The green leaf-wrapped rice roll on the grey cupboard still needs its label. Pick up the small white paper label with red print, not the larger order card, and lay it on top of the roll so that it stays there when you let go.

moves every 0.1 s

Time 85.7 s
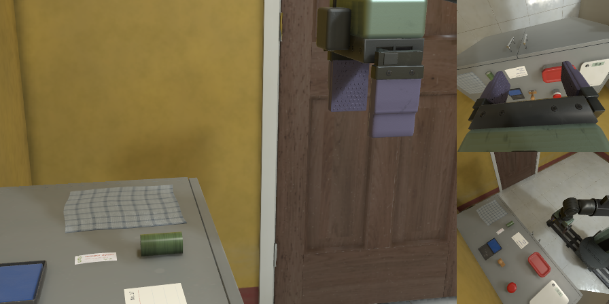C516 R533532386500600500516500401094e555483375

hold
B500497500
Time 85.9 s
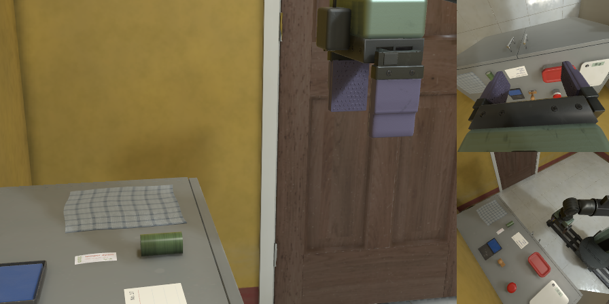C516 R533532386500600500516500401094e555483375

B500490500
B500481500
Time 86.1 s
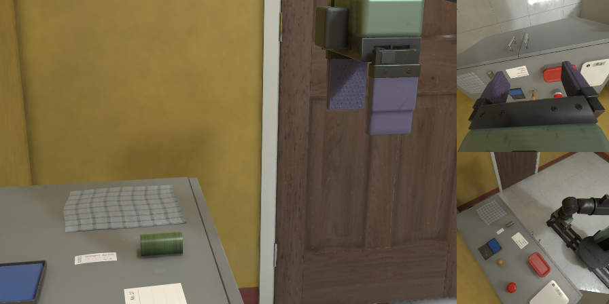C516 R532532389500600500516500401094e554483376

B500471500
B501462500
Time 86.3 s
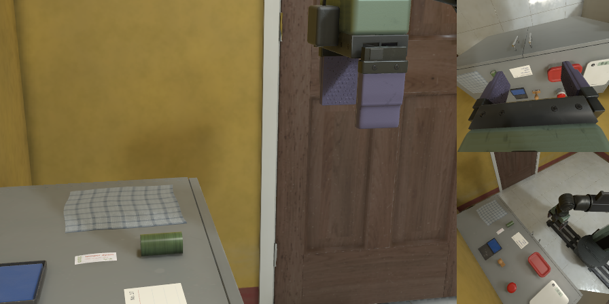C516 R531532396500600500516500401094e554483382

B501454501
B500447501
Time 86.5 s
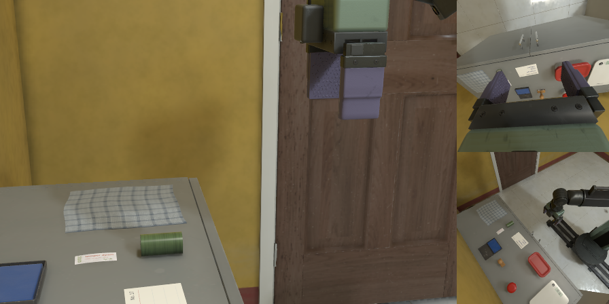C516 R529532403500600500516500401094e552483392

B500441500
B501437500
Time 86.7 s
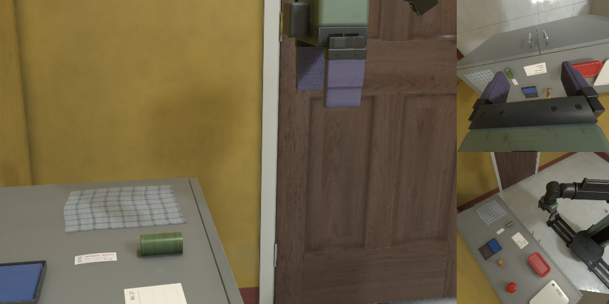C516 R527532420500600500516500401094e550483404

B501435501
B500433501
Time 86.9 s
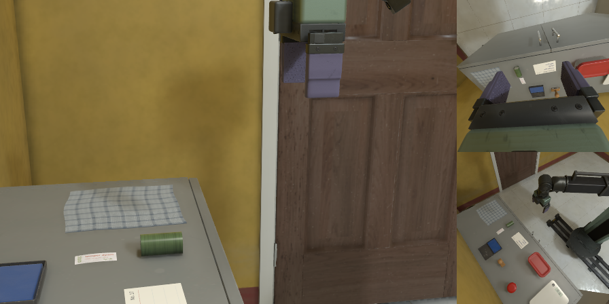C516 R524532434500600500517500401094e547483418

B500432500
B501433500
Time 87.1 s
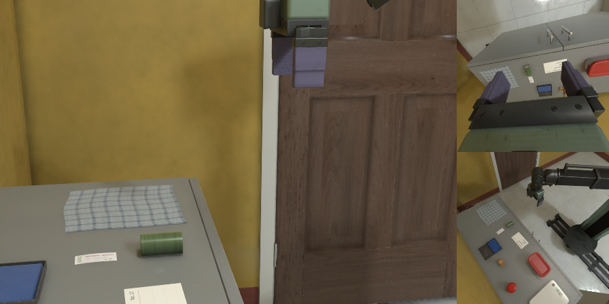C516 R522532449500600500517500401094e544483433

B501436501
B500440501
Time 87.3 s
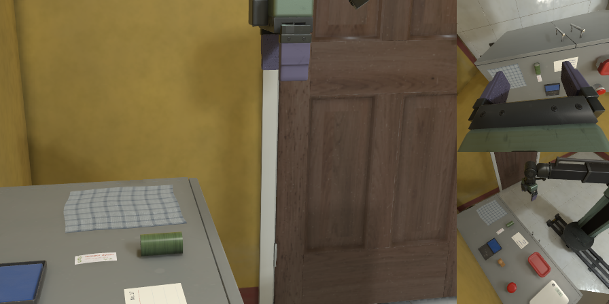C516 R519532462500600500517500401094e542483447

B500445500
B501451500
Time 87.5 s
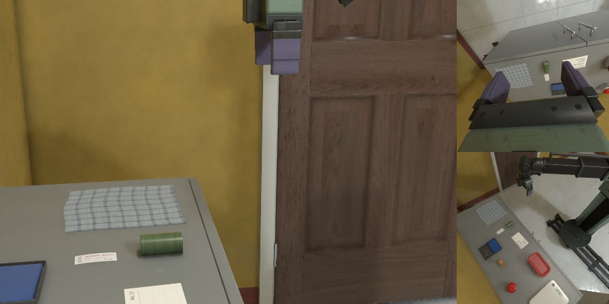C516 R517532474500600500517500401094e540483459

B501459500
B500467500
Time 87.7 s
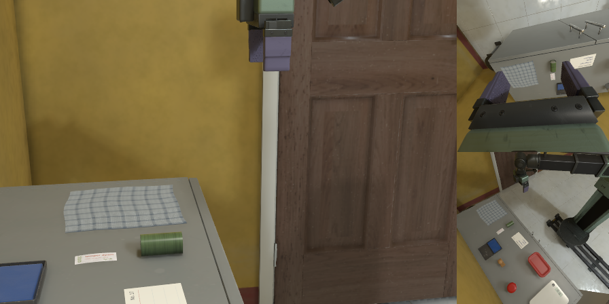C516 R515532481500600500517500401094e538483469

B500476500
B500486500
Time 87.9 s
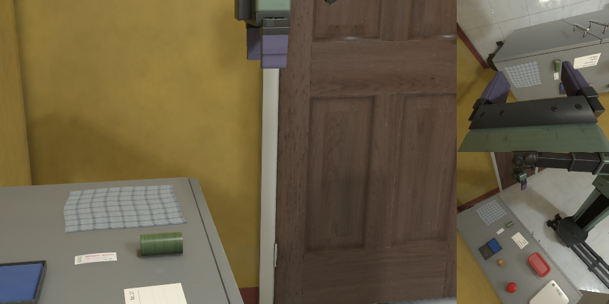C516 R514532487500600500517500401094e537483474

hold
hold
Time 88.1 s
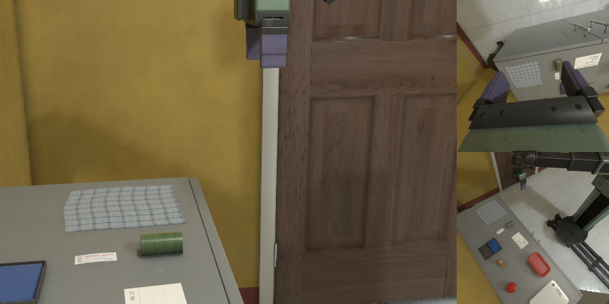C516 R515532487500600500517500401094e537483476

hold
hold
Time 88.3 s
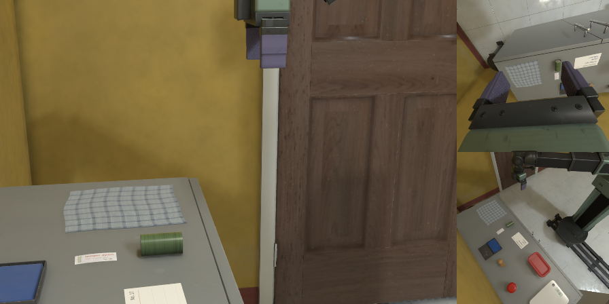C516 R514532487500600500517500401094e537483475

hold
hold
R497500498500504501460
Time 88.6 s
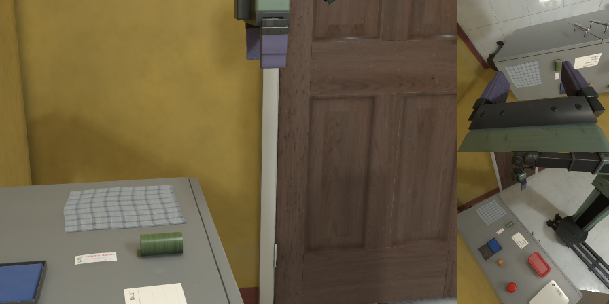C516 R515532487500600500517500401094e537483475

R493500497500508502460
R488500494499513504460
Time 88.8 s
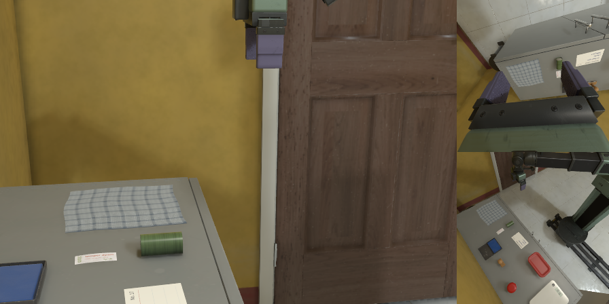C516 R513532486499600500511500401094e536483475

R484500492498519505500
R479499489497526507460
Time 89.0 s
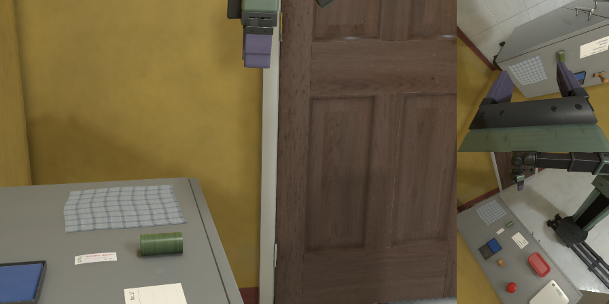C516 R510532485495600499497499400071e534483474

R473499486495532509470
R469498484493537510500
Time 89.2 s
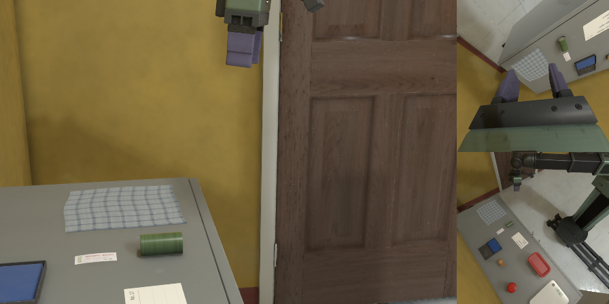C516 R504532482488599498473495404049e532483472

R466496482491540510500
R465495481489542510500
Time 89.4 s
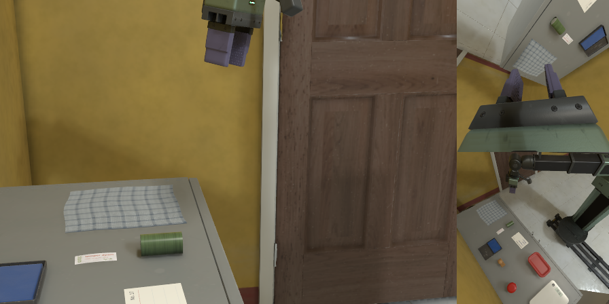C516 R496531478480598496446486417041e529483469

R466494481486542510500
R467494481484542510500
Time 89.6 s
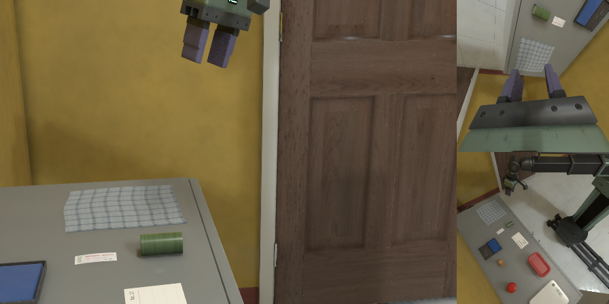C516 R489530474471596495424474440041e526483467

R466493480482542509500
R466492480480541509500
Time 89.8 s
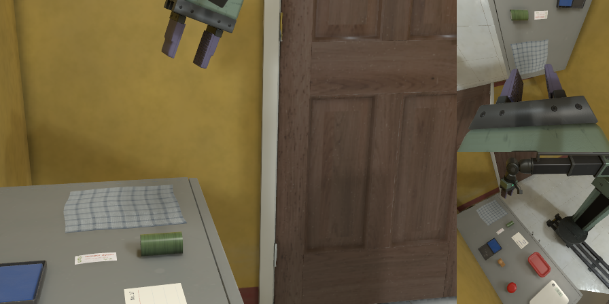C516 R481528469463593493412463472041e523483464

R467491480478541508500
R468490480476540508500
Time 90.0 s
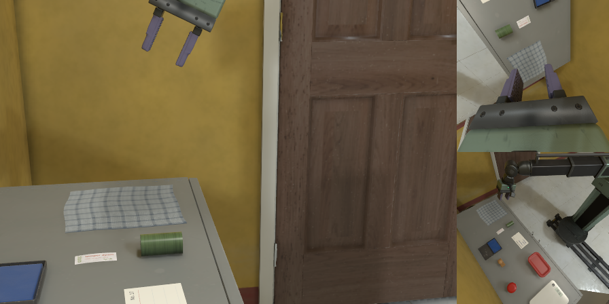C516 R474527465455589491411456507041e519483461

R468489480474539507500
R469489481472538507500
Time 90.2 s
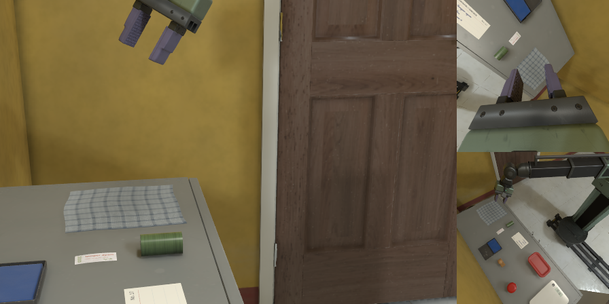C516 R467524461448584488420456541041e516483458

R469488481471537506500
R472488483472534505500
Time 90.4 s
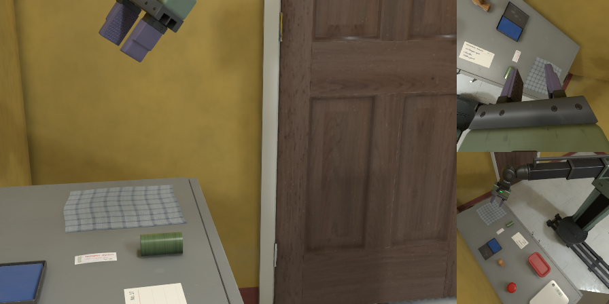C516 R460522457441579486438466570041e513483456

R476489484474529504500
R481491487478523503500
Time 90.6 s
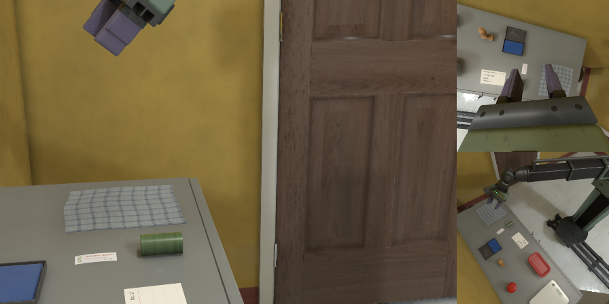C516 R455520453435575485457480588041e510483453

R485493491482518503500
R490494494487513502500
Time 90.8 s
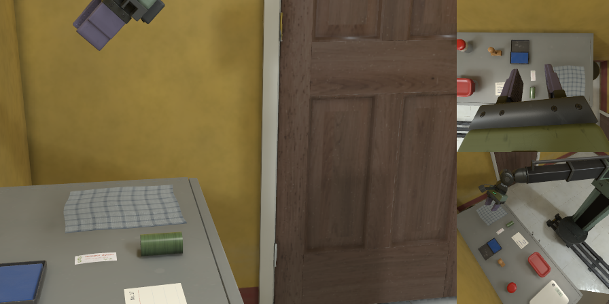C516 R452518451432571484470493595041e509483452

R493496495492508501500
R496498497496504501500
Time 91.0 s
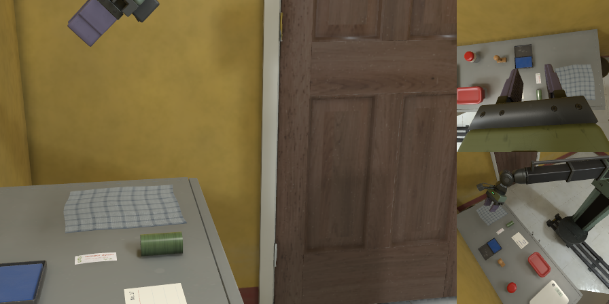C516 R450517450430570484477499597041e508483451

hold
hold
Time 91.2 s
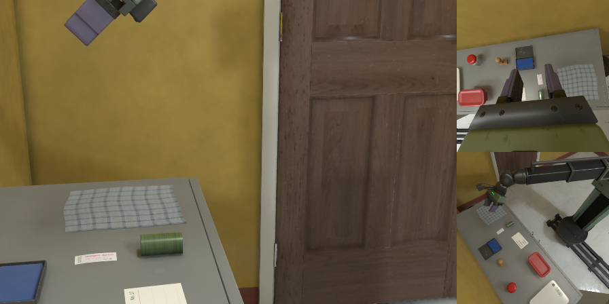C516 R450517450430569484478500598041e508483451

hold
R500501500
R500504500
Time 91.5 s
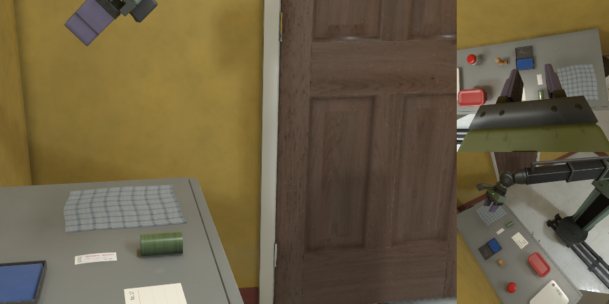C516 R450517450430569484478500598041e508484451

R500508500e500507501
R500512500e500512501
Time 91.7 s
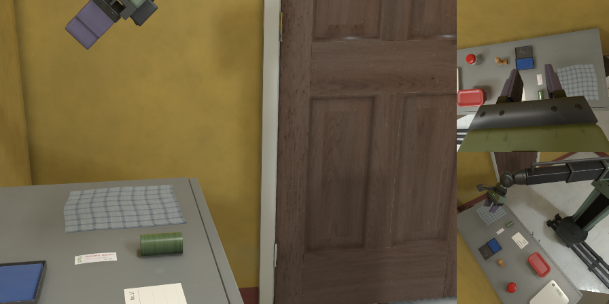C516 R450518450430569484478500598041e508485451

R500516500e500516501
R500520500e500519501
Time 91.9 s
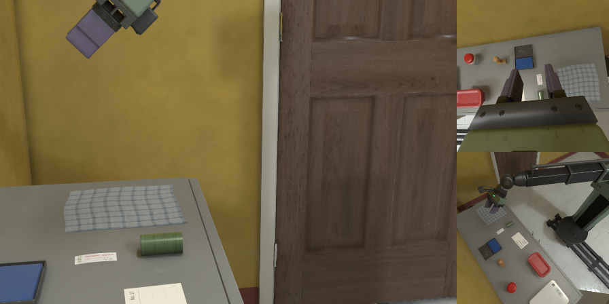C516 R450522450430569484478500598041e508489451

R500524500e499521500
R500527500e498522500
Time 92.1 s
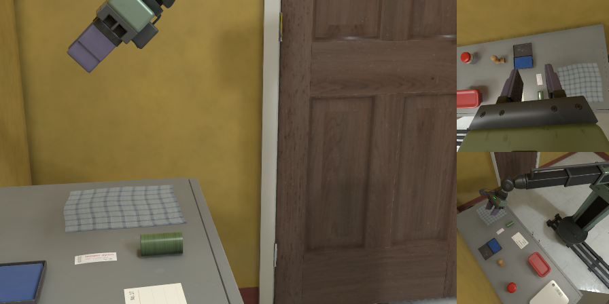C516 R450527450430569484478500598041e508493451

R500529500e497522500
R500527500e498522500
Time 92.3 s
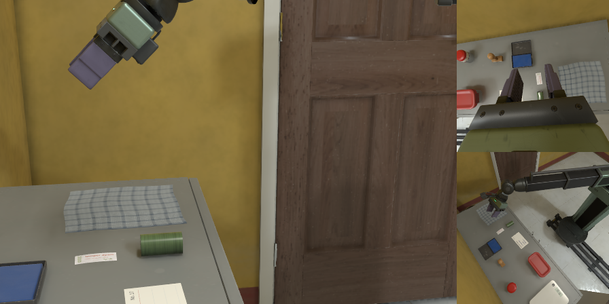C516 R450533450431571485478500598041e507498450

R500526500e499522500
R500527500e499522500
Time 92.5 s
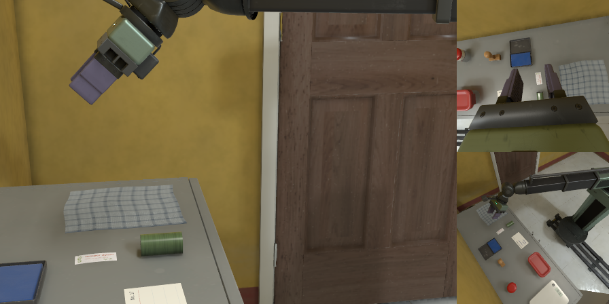C516 R450538450431571485478500598041e507503450

R500527500e499522500
R500526500e500522500
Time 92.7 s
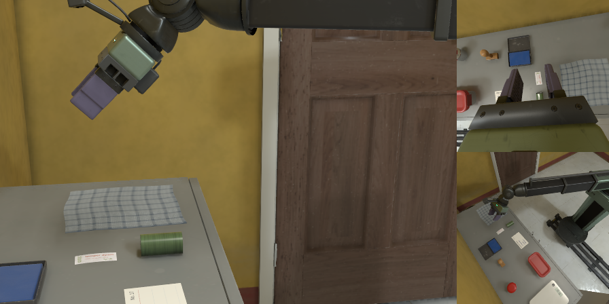C516 R450542450431571485478500598041e507508450

R500526500e500522500
R500526500e500522500
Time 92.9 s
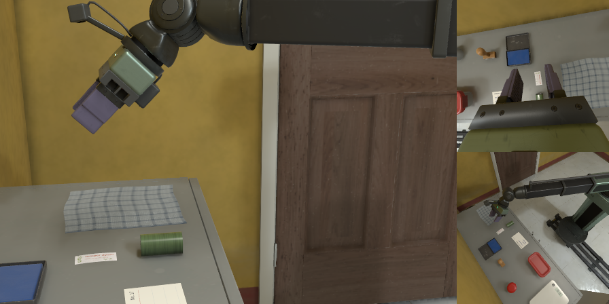C516 R450548450431571485478500598041e507513450

R500526500e500522500
R500526500e500522500
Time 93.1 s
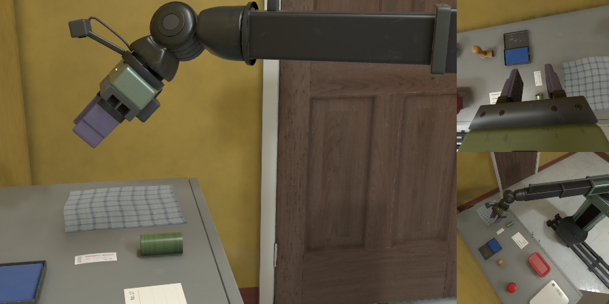C516 R450553450431571484478500598041e507518450

R500526500e499522500
R500526500e500522500
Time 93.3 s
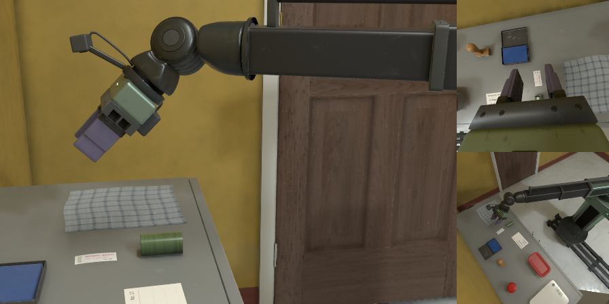C516 R450558450431571485478500598041e507523450

R500526500e500522500
R500526500e500522500
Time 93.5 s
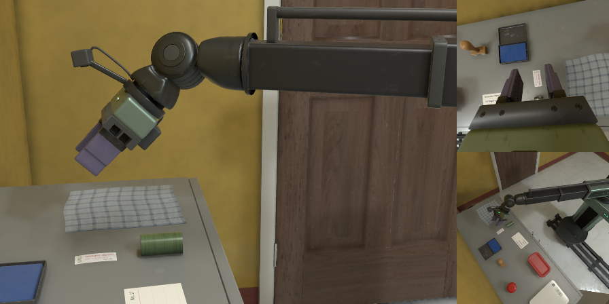C516 R450562450431571484478500598041e507528450

R500526500e499522500
R501525500e500522500
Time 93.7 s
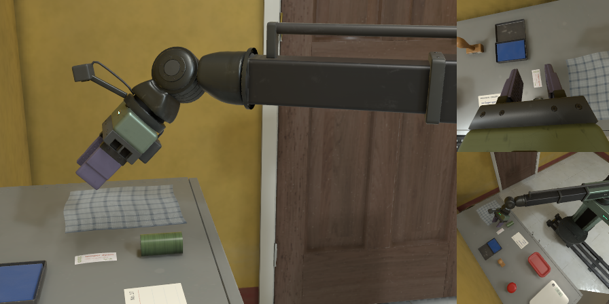C516 R450568450431571484478500598041e507533450

R500525500e500522500
R500526500e499522500
